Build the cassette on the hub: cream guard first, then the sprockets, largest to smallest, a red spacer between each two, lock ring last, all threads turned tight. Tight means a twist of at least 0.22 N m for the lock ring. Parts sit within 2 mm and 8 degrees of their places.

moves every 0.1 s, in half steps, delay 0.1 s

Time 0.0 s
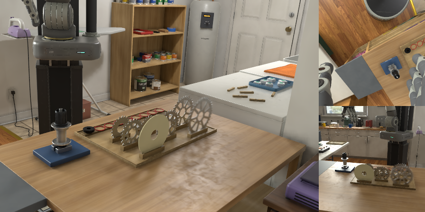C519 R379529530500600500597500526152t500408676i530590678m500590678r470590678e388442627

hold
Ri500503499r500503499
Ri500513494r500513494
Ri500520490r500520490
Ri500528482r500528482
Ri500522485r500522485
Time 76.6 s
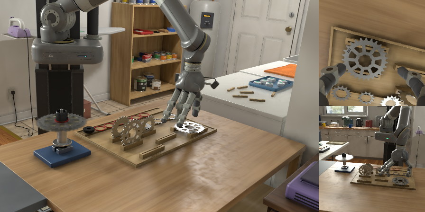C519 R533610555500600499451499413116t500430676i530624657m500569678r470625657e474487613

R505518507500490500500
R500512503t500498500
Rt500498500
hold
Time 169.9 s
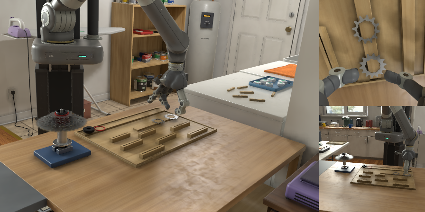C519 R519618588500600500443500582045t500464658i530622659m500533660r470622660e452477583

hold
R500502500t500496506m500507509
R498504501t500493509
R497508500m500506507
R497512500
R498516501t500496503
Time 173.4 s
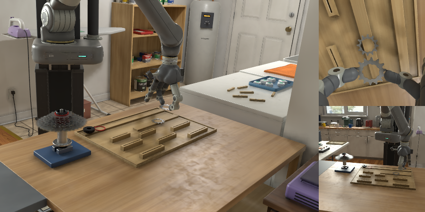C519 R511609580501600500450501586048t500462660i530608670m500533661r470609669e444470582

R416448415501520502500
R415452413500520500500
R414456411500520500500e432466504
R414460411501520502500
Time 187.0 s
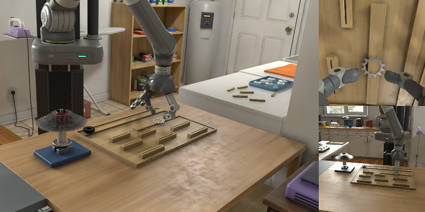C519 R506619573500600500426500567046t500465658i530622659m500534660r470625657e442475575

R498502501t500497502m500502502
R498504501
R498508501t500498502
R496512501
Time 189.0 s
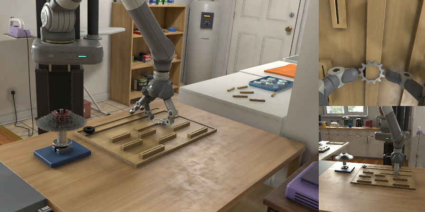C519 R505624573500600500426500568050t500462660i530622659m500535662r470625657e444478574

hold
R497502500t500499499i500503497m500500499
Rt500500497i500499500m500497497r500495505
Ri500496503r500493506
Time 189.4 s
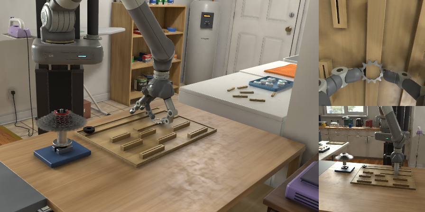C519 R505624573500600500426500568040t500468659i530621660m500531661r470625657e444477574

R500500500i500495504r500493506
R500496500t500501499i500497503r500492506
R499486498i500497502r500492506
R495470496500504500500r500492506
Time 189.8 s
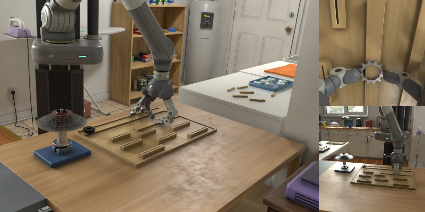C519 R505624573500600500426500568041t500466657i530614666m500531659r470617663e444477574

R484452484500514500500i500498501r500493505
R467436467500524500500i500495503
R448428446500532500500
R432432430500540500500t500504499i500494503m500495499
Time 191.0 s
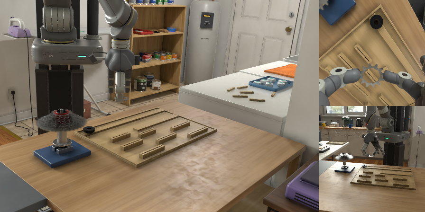C519 R470592537501600500489500599041t500467657i530603673m500531660r470608670e408456579

R415468413498542501500e476496500
R415472413500542500500
R414480411500544500500
R415492413500544500500
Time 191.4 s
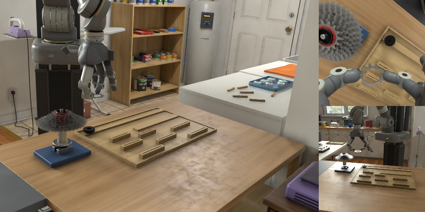C519 R448583515500600500526499597041t500467657i530602673m500531660r470608670e401455579

R426506425500538503500
R444524441500530503500
R466530462498518501500
R485524486498508501500
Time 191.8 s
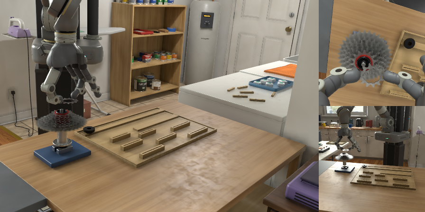C519 R432584499500600501553499585041t500467657i530602673m500531660r470608670e397460572

R496514498
hold
hold
hold
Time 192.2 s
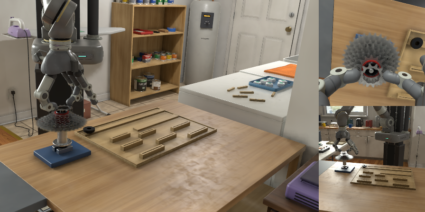C519 R431588497500600501556500583041t500467657i530602673m500531660r470608670e397462569

R497500502500496500500
R494502502503492500500
R492504503503490500500
R492504503503492500500
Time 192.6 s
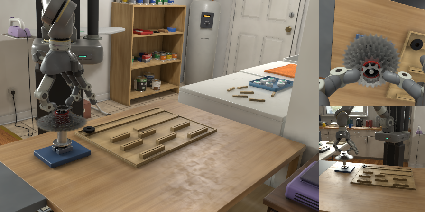C519 R430588497499600501553499585041t500467657i530602673m500531660r470608670e397462569

hold
hold
hold
R500502500500498500500
hold
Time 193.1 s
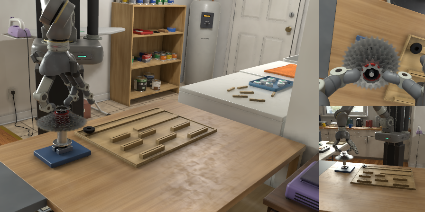C519 R429589497499600503550498587041t500467657i530602673m500531660r470608670e396462569

R498504501
R498508501503500500500
R498508501
R500506500500500500500
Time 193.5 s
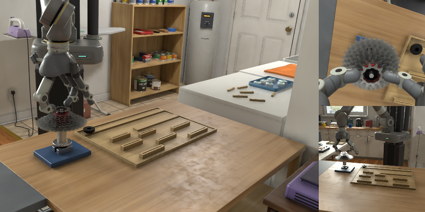C519 R429590497499600503549498587041t500467657i530602673m500531660r470608670e396463568

hold
hold
hold
hold
R500500500t500501500m500497499
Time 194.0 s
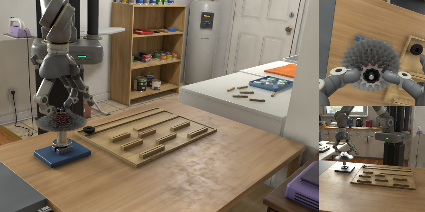C519 R429591497499600503549498587041t500467658i530602673m500531660r470608670e396463568

Rt500501500m500499500
Rt500498500m500502500
R500498500t500497500m500503500
R500494500t500495501m500505502
R500492500t500496502i500503498r500502499
R500494500t500497502i500511493r500509494
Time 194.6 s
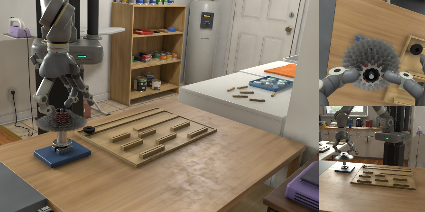C519 R429590497499600503549498587047t500464658i530602673m500534661r470608670e396463568

Ri500516489m500501501r500511492
Ri500515489r500511491
Rt500500501i500512491r500509492
R500498500t500502498i500508493m500498498r500507494
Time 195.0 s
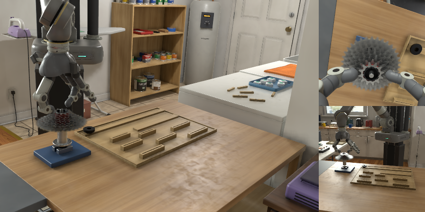C519 R429589497499600503549498587051t500462660i530618662m500536662r470618663e396463568

R500488503500496500500t500503498i500503497m500497499r500505495
R504476509500492500500t500501499i500502498m500499500r500505495
R512466531500480500500t500502500i500500501m500497500r500502498
R521466554499466498500t500503500i500496504m500495499r500493506
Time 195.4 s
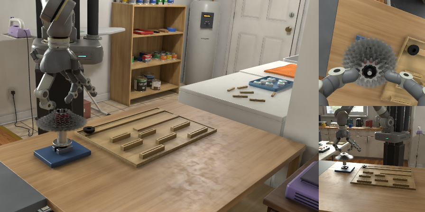C519 R429586499499600503545498589047t500464659i530624657m500534661r470623658e396462570

R531486579499454498500t500503499i500493506r500492506
R539514595499448498500t500503498i500492506m500496497r500492506
R540542596500446500500t500498500i500504496m500504500r500506495
R536562590500446500500i500507494
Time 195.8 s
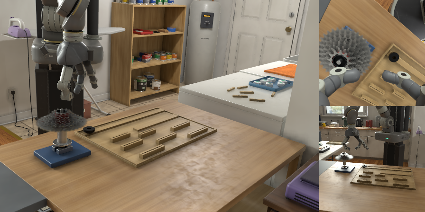C519 R437586517499600501511499599039t500467657i530617663m500529659r470615664e396454580

R529580577499444498500
R526590565500446497500m500502500
R519592545500452497500t500499500r500501499
R512588528499460498500
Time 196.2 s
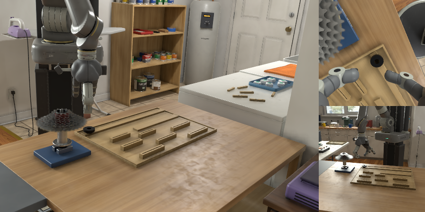C519 R443604533499600501469499595046t500464658i530624657m500534660r470624658e398456577

R506566515499474498500
R500538507499486498500
R500516503
R500504500500500500500
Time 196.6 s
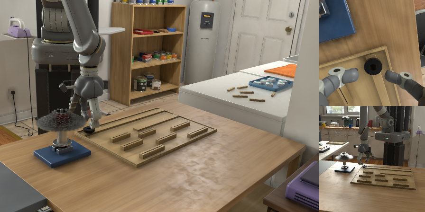C519 R444616536500600500453500588047t500464658i530624657m500534660r470624657e402463568

hold
hold
R498504501
R497512502
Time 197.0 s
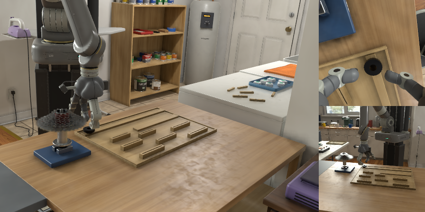C519 R444616536500600500453500588047t500464658i530624657m500534660r470624657e402464568

R497522502
R498526501
R500524500
R500518500
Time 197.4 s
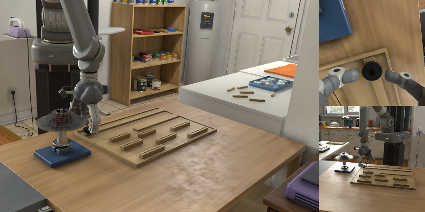C519 R443621536500600500453500588047t500464658i530624657m500534660r470624657e404466566

hold
R500502500
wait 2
Rt500507500m500492500
Rt500511500m500488500
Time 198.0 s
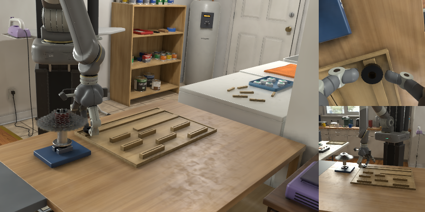C519 R444623536500600500453500588047t500464658i530624657m500534660r470624657e405467564

Rm500488500
Rt500501499m500500499
Rt500501498i500497502m500497497r500497502
R498502501t500503497i500493506m500494496r500493506
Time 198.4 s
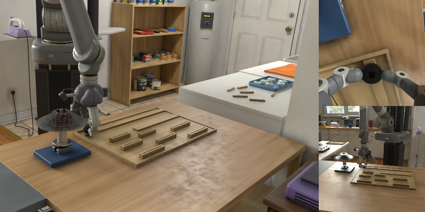C519 R444623536500600500453500588033t500470659i530624657m500527661r470624657e405467564

Rt500504498i500493506m500492497r500493506
Rt500505498i500492506m500492497r500492506
R500498500i500492506r500492506
R500494500t500506499i500492506m500492498r500492506
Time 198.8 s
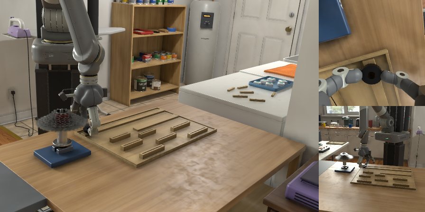C519 R443623536500600500453500588033t500470657i530617663m500526659r470617663e405467564

R500482500500502500500t500506498i500492505r500492505
R499464498500504500500i500492505r500492505
R497440492500508500500i500492505r500492505e480466534
R493412480500516500500i500492505r500492505e471454549
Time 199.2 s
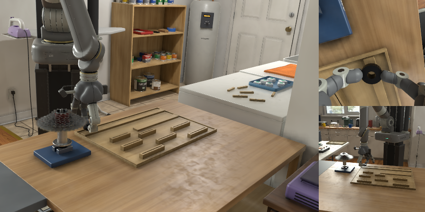C519 R443619536500600500455500589032t500471658i530607670m500526660r470607670e403465567

R489394464500524500500i500492504r500492504e465456554
R481392445503528500500e466464548
R476398427503530500500i500496502
R471408413500530500500i500496502r500497501
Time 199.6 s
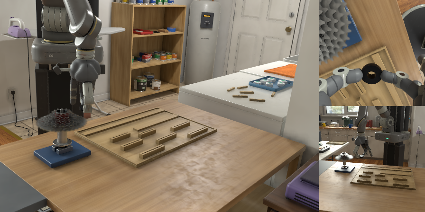C519 R441598528500600500469500595032t500471658i530598675m500526660r470598675e397456578

R467426404500530500500
R463446394500530500500
R467480404500526500500
R475514425500522500500
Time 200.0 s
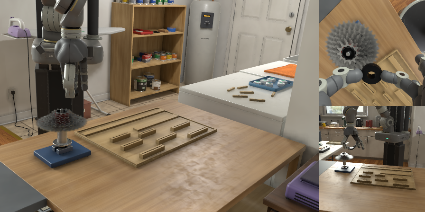C519 R434581508500600500492500600032t500471658i530595676m500526660r470595676e393455578

R485530454500514500500
R493528480500506500500
R498518497498502501500
R500506500
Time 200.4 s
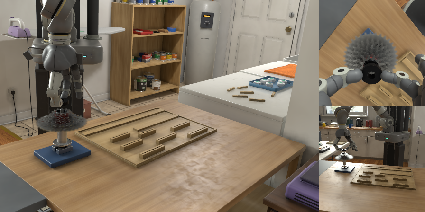C519 R430585497500600501503499600032t500471658i530594677m500526660r470595676e392462570

hold
hold
hold
R500502500497500500500
R500506500
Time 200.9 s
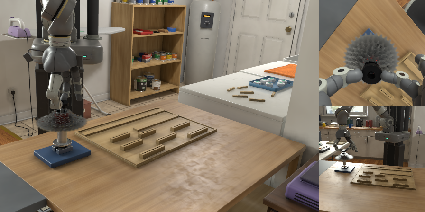C519 R430586497500600500503500600032t500471658i530594677m500526660r470595676e393462570

R500510500498500501500
R500514500498500501500
R500514500
R500510500
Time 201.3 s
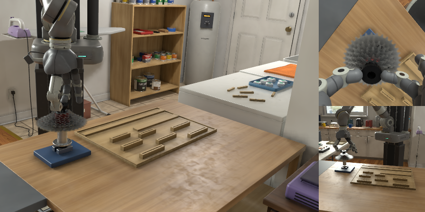C519 R430588497500600498503502600032t500471658i530594677m500526660r470595676e393462569

R500506500
R500504500
R500502500502500499500
R501502502504504499500
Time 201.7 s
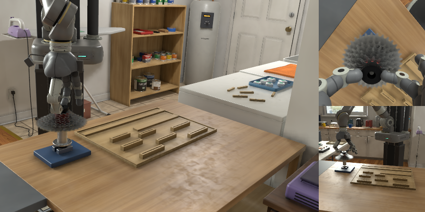C519 R430590497500600498503502600032t500471658i530594677m500526660r470595676e393463568

R501502502503524500500
R501502502500548500500
R501500502500574500500
R501502502502594499500
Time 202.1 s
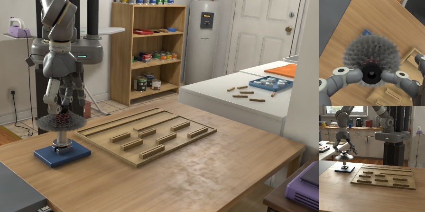C519 R430590497500600500516500599032t500471657i530594677m500526660r470595676e394463568

R501502502500602500500
R501500502500602500500
R502502499500602500500
R502502499500602500500
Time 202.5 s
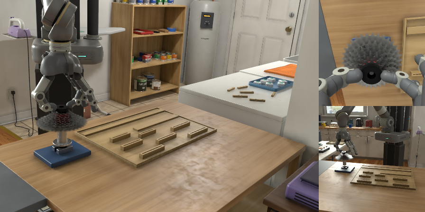C519 R430590497500600500582500557032t500471657i530594677m500526660r470595676e400462570

R500500500500602500500
R500502500500602500500
R500502497500604500500
R499502498500602500500
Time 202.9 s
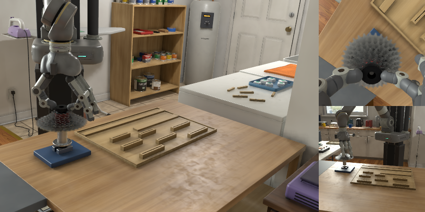C519 R430590496500600500598500483032t500471657i530594677m500526660r470595676e406461572

R499502498500602500500
R499502498500602500500
R499502498500602500500
R499502498500602500500
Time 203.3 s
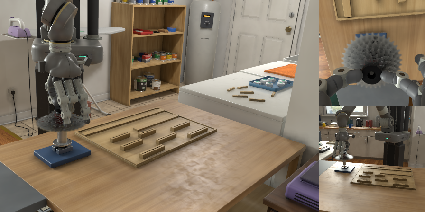C519 R430590496500600500565500424032t500471657i530594677m500526660r470595676e413461573

R499502498500602500500e537504508
R497502500500602500500
R497502500500602500500
R497502500500602500500
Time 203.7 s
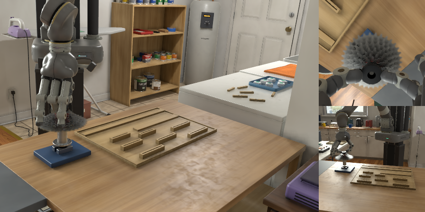C519 R430590496500600500483500402032t500471657i530594677m500526660r470595676e420462575

R497502500500604500500
R498502501500604500500
R497502502500602500500t500505499m500491496
R497502502500602500500
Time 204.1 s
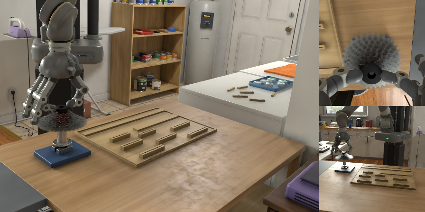C519 R430590496500600500424500435032t500471657i530594677m500526660r470595676e427464577

R497502502501602502500
R497502502501602502500
R498504501498602501500
R500502503498604501500
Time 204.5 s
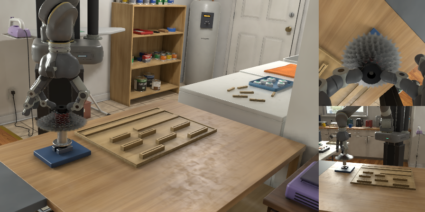C519 R430590496500600500402500517032t500471658i530594677m500526660r470595676e436467579

R500502503500602500500e551530511
R500504503501602502500
R500502503501602502500
R500502503500602500500
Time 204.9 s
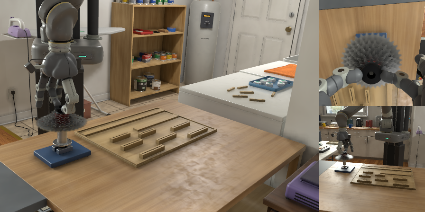C519 R430590496500600500443500582032t500471658i530594677m500526660r470595676e446473581

R500504503500602500500
R501504502500600500500
R501504502500582500500
R501502502503560500500
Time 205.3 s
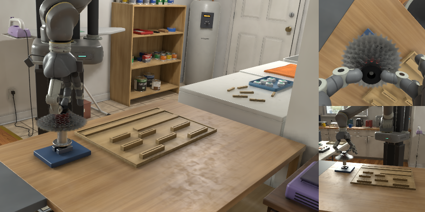C519 R430590497500600499517501599032t500471658i530594677m500526659r470595676e456480583

R501502502503532500500
R500504500500510500500
hold
hold
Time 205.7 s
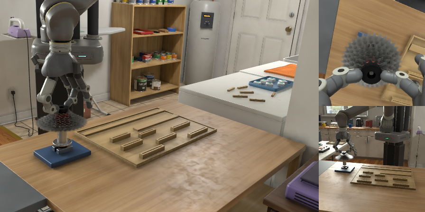C519 R430590497500600499544500590032t500471658i530594677m500526659r470595676e460484584

R501502502t500504499m500494498
R500500503502496499500t500501499m500498499
R498496501502476499500t500499500m500501500
R500492500501452502500t500498500m500502500
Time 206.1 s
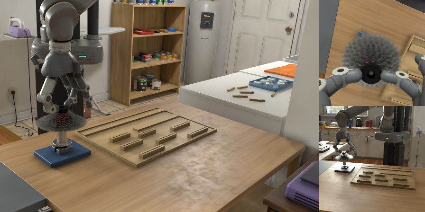C519 R430590497500600500541500591033t500470658i530594677m500526660r470595676e459484584

R498492501500426500500t500497500m500503500
R498496501500406500500
R497500500500398500500t500498500
R500500500500398500500t500499500i500507497m500502500r500507497
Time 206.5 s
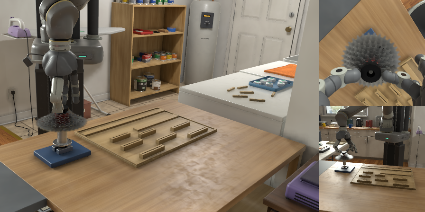C519 R430589497500600500482500598039t500467658i530594677m500529660r470595676e453477583

R500498500500398500500i500517491r500516491
R499498498500398500500i500517491r500517490
R499498498502398499500i500516490r500516490
R500500500502400499500i500512491r500514490
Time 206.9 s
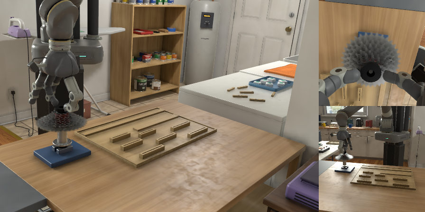C519 R430589497500600500418500557041t500467658i530611668m500531660r470610668e443470581

R500500500500398500500i500507494r500511491
R500498500500398500500i500505496r500508494
R499498498500400500500i500505496
R499500498500400500500
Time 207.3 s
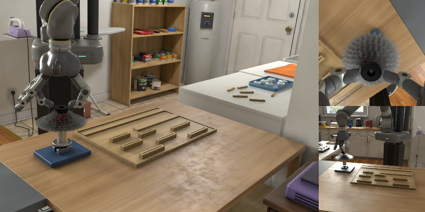C519 R430588497500600500400500491041t500466658i530616664m500531660r470622659e433465579

R502500499502398499500i500505496
R500500500502398499500i500504496
R500500500499398498500
R500498500500400500500i500504496
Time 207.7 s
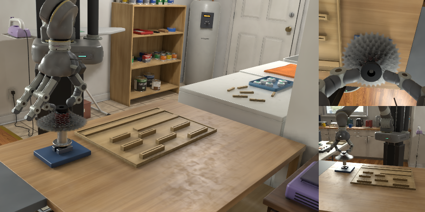C519 R430589496500600500443500418041t500466658i530621660m500531660r470624657e425463577

R500498500500400500500i500503497
R502500499502398499500
R500500500500398500500
R500500500500398500500i500503497
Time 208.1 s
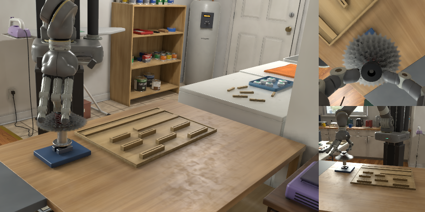C519 R430588496500600500518500402041t500466658i530620661m500531660r470624657e417461575

R501500502500398500500
R501500502500400500500i500503497
R501500502500400500500i500503497
R501500502502398499500i500503497
